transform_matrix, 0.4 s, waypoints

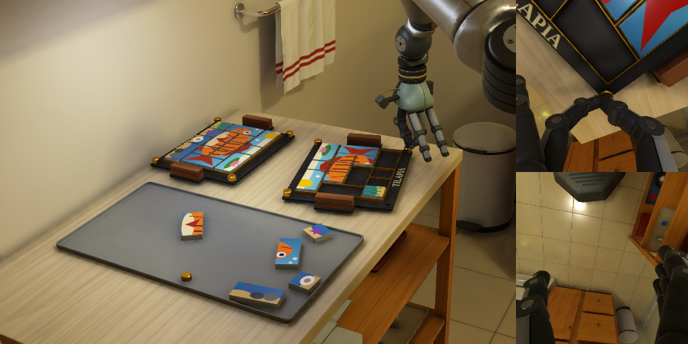R 406 73 1056, 0 0 -100, 0 100 0, 126, tips 0 -75 145, 23 74 147, 0 74 147, -23 74 147. L 583 448 890, 0 0 -100, 72 69 0, 0, tips 0 5 143, 23 -92 138, 0 -6 146, -23 -92 138. Base. Camera -1029 272 1632, 85 28 -45, 29 -96 -6
right matrix: -1.000 0.000 -0.003 0.406 0.000 1.000 -0.003 0.073 0.003 -0.003 -1.000 1.056; gripper: 0.126; thumb: 0.000 -0.075 0.145; index: 0.023 0.074 0.147; middle: 0.000 0.074 0.147; ring: -0.023 0.074 0.147
left matrix: -0.693 0.721 -0.001 0.583 0.721 0.693 0.000 0.448 0.001 -0.001 -1.000 0.890; gripper: 0.000; thumb: 0.000 0.005 0.143; index: 0.023 -0.092 0.138; middle: 0.000 -0.006 0.146; ring: -0.023 -0.092 0.138
base: 0.000 0.000 0.000

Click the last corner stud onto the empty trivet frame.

right matrix: -1.000 0.000 -0.002 0.405 0.000 1.000 -0.002 0.072 0.002 -0.002 -1.000 1.057
left matrix: -0.693 0.721 -0.004 0.581 0.721 0.693 -0.003 0.447 0.001 -0.005 -1.000 0.896; thumb: 0.000 -0.018 0.129; index: 0.023 -0.092 0.137; middle: 0.000 0.032 0.119
